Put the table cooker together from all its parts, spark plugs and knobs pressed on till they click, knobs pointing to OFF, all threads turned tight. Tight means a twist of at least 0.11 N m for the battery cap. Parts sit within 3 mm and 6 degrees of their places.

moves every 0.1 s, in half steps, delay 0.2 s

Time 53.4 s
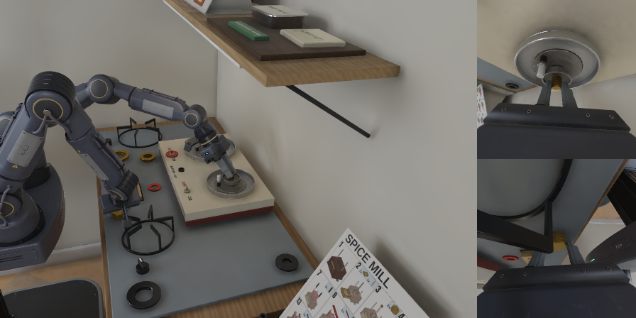C530 R411700507472581551412500452040e400582455 L503677533555581479536499593020e395616561

R498498500500500500500
hold
hold
L498500500500500500513
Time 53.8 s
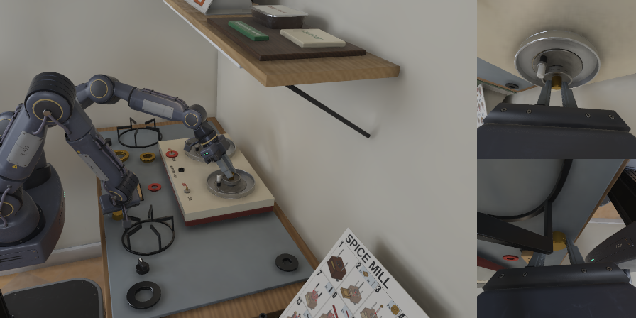C530 R411700506472581551412500452040e400582455 L503677533555581479536499593020e395616561

hold
hold
hold
L498494500
L496488500
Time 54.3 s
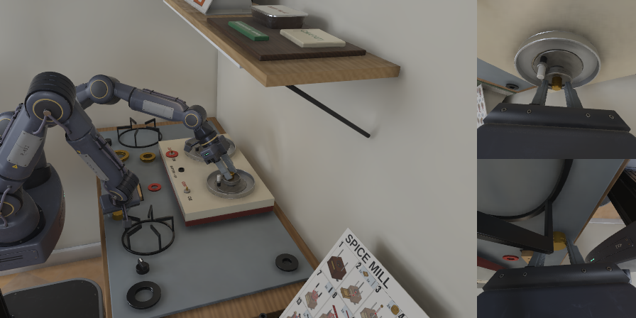C530 R411700506472581551412500452040e400582455 L504678533555581479536499593033e395616561

L496478502
R498490500 L488466508
R498482502 L478458516498502500540
R502466508500502500500 L458464532498502500540
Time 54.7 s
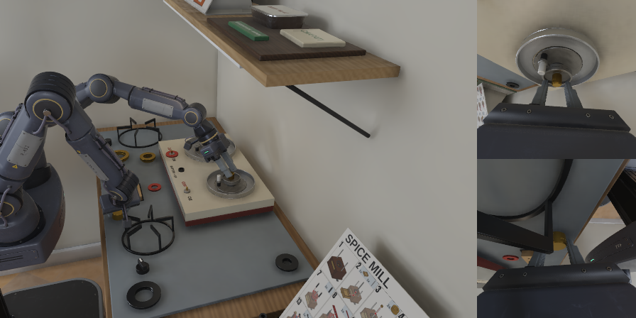C530 R411700506472581551412500452040e400582455 L503675533555581479536499593033e395615561

R510456518500506500500 L438476548500504500540
R524452536500512500500e474482512 L422486557500504500540
R540454554500520500500e480486522 L412490567500506500540
R550458568500526500500 L410496569500506500500
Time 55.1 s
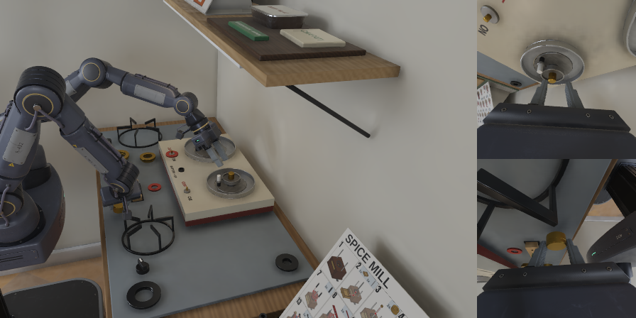C530 R413693509473581552411500454040e395579454 L494669540555580478538500593043e388605568

R559460578500530500500 L407502571500506502500
R563462584500532500500 L406504569500506502500
R563466586502534498500 L408506569500506502500
R563468584502534498500 L408508567500506500500
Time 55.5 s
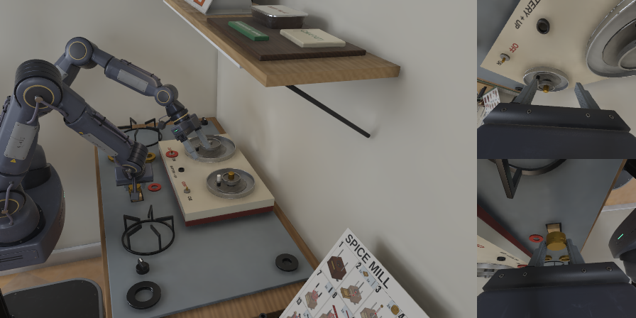C530 R425684524483581556404499472040e392577460 L475668555554580476541500591075e373592583

R565468584500534500500 L406510569500506500500
R565470584500534500500e502508568 L408510569
R563474582502534498500e498512572 L412512567500504502500
R565474584502534498500 L410514569500506502500
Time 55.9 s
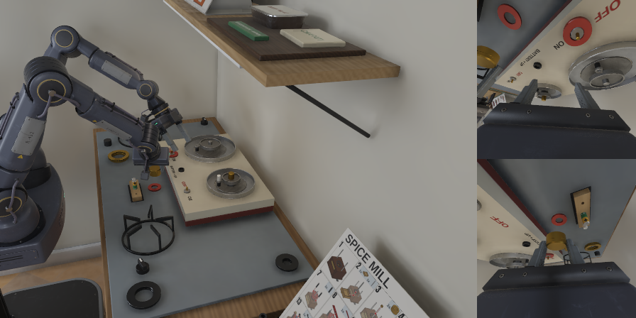C530 R438678542497581558400499496040e393578470 L456670570553580474545500589075e357587595

R567474584500534500500 L408518569500506502500
R567474584500534500500 L410522567500506500500
R565476582500534498500 L412526565500506500500
R565478580500534498500 L420532561
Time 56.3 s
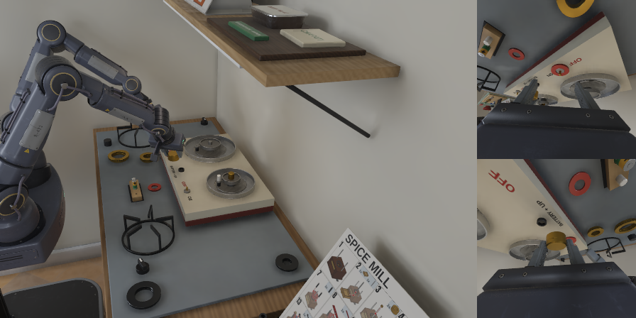C530 R453673560511581557402499521040e392581485 L437674585552581472548500588075e341585604

R567480580500534498500 L428540554500504502500
R567484580502534500500 L446550538
R563486576502534500500 L468556522500504500500
R558492566502530498500 L484556510502502500500
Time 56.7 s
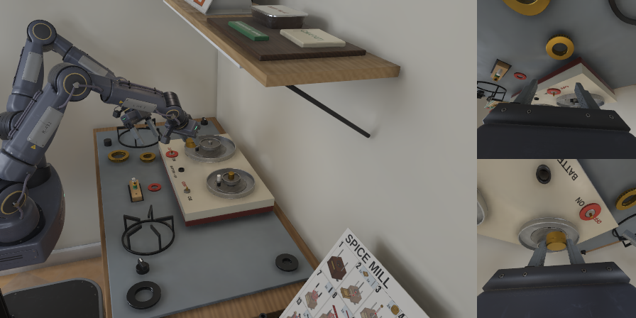C530 R467668578526581552410500544040e391590504 L421681597551581470551500586075e329586610

R550498558500526498500 L494550502
R540504544500520498500 L498534496
R530512532502516500500 L500522498
R516512516 L498508498
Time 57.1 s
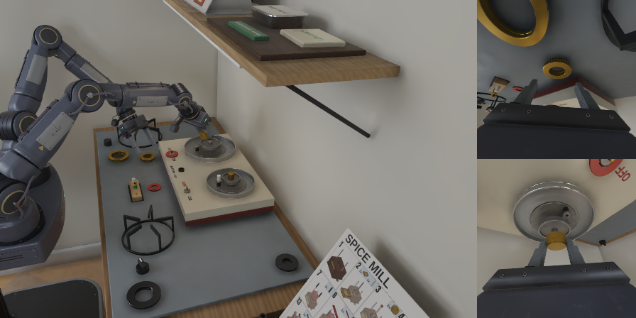C530 R478667592536581546421500561040e394606518 L418693600551581470552500586075e329592616

R506510506502504500500
R500504500
hold
hold
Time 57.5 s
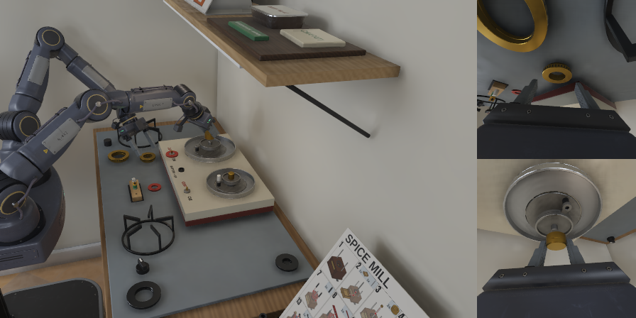C530 R482670596538581544425500566040e397615522 L418695600550581470551500586075e330594617

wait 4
R498496494 L500498496
L502498494
hold
hold
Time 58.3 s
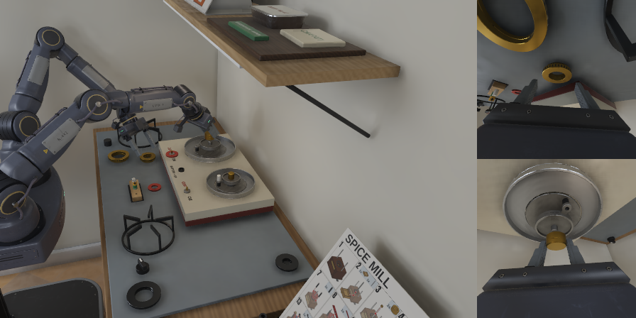C530 R482670596538581544425500566040e397615522 L418695600550581470551500586075e331594617

hold
hold
L498498498
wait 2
R500502496498500498500 L500502498
R502506496 L502506498
R502510496 L502512500
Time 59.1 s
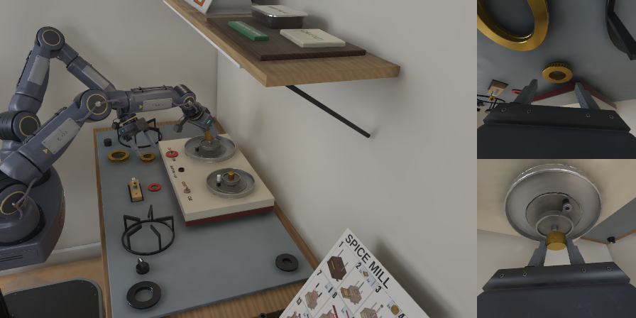C530 R482670596538581545425500566040e397614522 L418695599550581470551500586075e331594617

R500512496 L500518498
R498516496 L500518498500498500500
R498516498 L498516498
R498516498 L498512498
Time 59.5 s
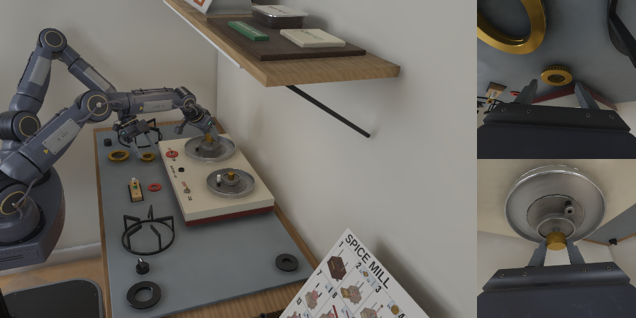C530 R482673595539581544425501566040e397615522 L419698599550581470551500586075e332595619

R498514496e500512510 L498508498500500500482
R498508496
R498504498
hold
